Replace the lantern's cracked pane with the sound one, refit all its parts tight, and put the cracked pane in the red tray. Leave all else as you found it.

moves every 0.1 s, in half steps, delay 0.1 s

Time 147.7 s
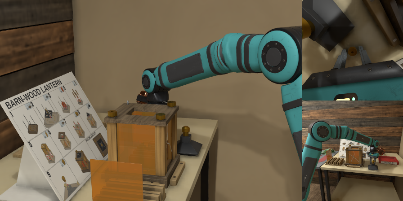C514 R508632597500600500429500429038

R501396493
R503376489500504500500
R504368484500508500500
R506372477500532500500
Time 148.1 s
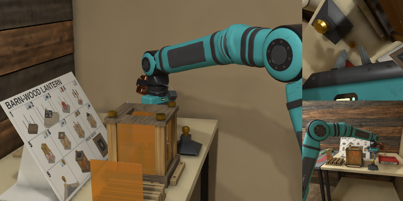C514 R509617596500600500428500430038

R508384472500566500500
R508400467500596500500
R510408463500612500500
R512414455500618500500
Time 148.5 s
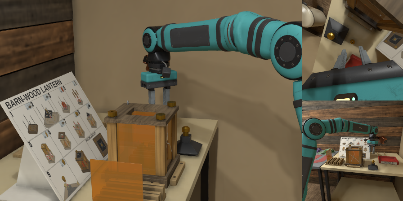C514 R510599592500600500408500461038

R515420448500618500500
R517426438500620500500
R518434429500618500500
R519446423500620500500
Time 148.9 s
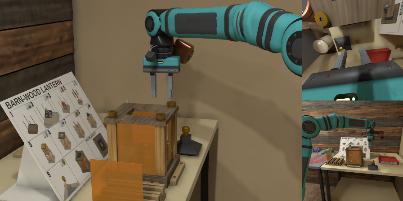C514 R512586584500600500404500528038

R520456416500618500500
R522468414500618500500
R524480412499614499500
R523490421497602500500
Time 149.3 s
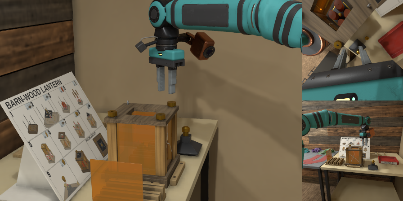C514 R516579568500600501451499587038

R517496436497580501500
R512498457500554500500
R506500477500528500500
hold
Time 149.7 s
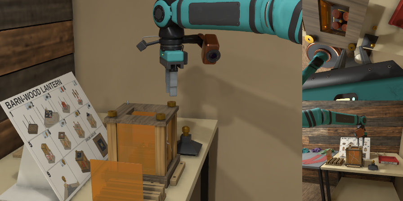C514 R518579560500600501485499599038

hold
hold
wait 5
R501518496
R502536496
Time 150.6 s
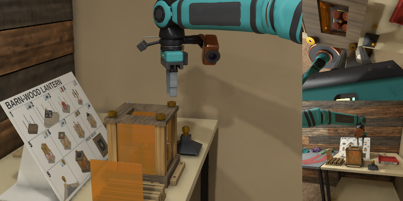C514 R518579560500600500487500599038

R502546496
R502540498
R500526498
R500512498
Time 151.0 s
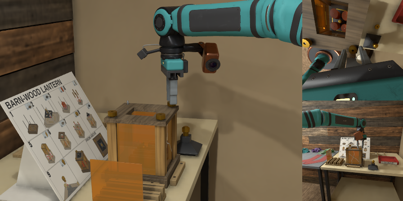C514 R518586560500600500487500599038

hold
R501498496500500500475
hold
hold
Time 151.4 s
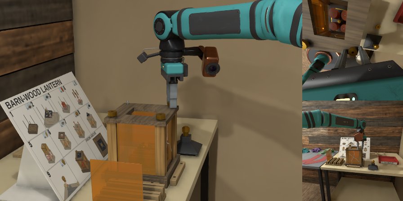C514 R518587560500600500487500599025

hold
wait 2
R502496498498456500500
R502496498498410500500
R502496498498372500500
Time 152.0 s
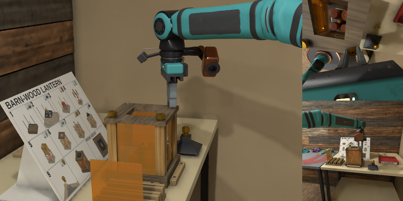C514 R518587560500600500484500599023

R501496498500362500500
R501496498500360500500
R501496498500360500500
R502496499500358500500
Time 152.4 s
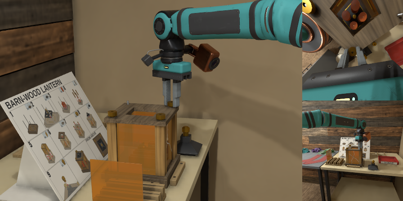C514 R518587560500600500421500561023

R501496497500358500500
R501496498500358502500
R502496498500360502500
R502496498500360502500
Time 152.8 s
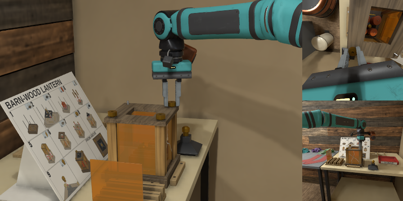C514 R518587560500600500403500474023

R501496498499360502500
R501496498499358502500
R501496499499358501500
R502496499501358502500
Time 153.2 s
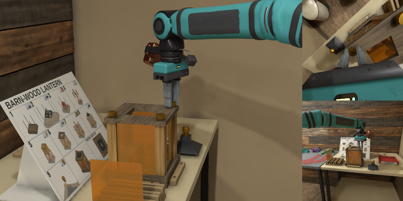C514 R518587560501600500444500417023

R502496499501360502500
R502496498500360502500
R502496498500360502500
R502496498500358500500
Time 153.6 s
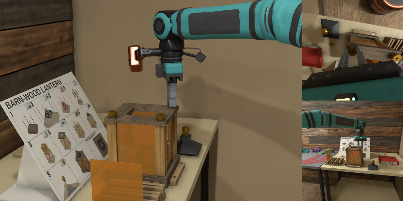C514 R518587560500600500531500405023

R501496498500358500500
R501496498500358500500
R501496499500360500500
R502496499500360500500
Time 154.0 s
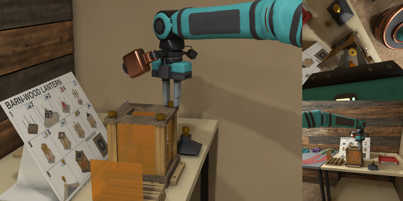C514 R518587560500600500586500449023

R502496499500366500500
R502496498500404500500
R502496498500448500500
hold
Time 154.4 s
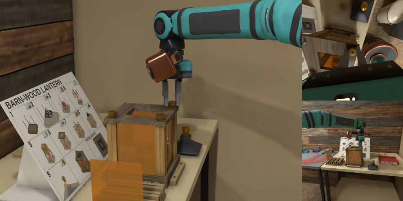C514 R518587560500600500597500525023

hold
hold
hold
R501496498500506500510
R501496498500520500500
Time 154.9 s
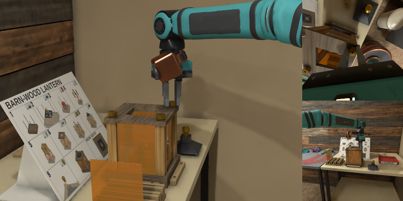C514 R518587560500600500596500529023

R501496498498558499500
R501498498500598500500
R500498498500628500500
R502496498500640500500
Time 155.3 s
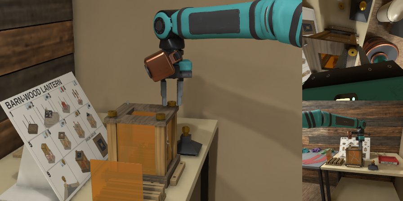C514 R518587560500600499600500503033

R502496498500642500500
R501496497500642500500
R501498497500642500500
R501498496500642500500
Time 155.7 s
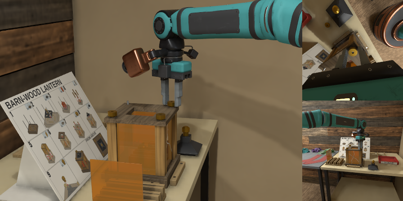C514 R518587560500600499564499423033

R502498497503644499500
R501496496503644499500
R501496496502644500500
R500496498500642500500
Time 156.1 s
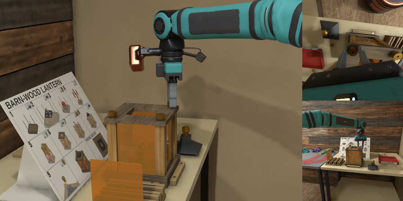C514 R518587560500600500486500401033

R501498498500642500500
R501498497502642499500
R500498497502642499500
R500496497501642499500
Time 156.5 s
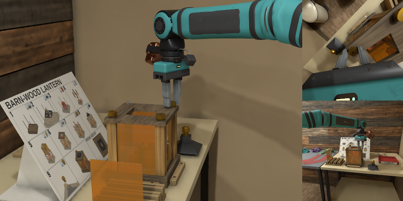C514 R518587560500600499425499434033

R501496498500642500500
R501498498500644500500
R502498498500644500500
R502498498500642498500
